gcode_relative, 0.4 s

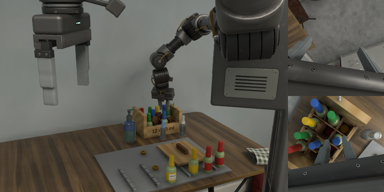R 376 -642 894, -5 -37 -93, -99 12 1, 29. L 368 445 1300, 0 0 -100, 0 100 0, 110. Base. Camera 127 914 1441, 22 -93 -29, -97 -23 0

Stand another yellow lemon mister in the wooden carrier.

T1 G91 G1 X-5.0 Y28.2 Z25.4 A-0.3 B-0.2 C13.4 S28.6
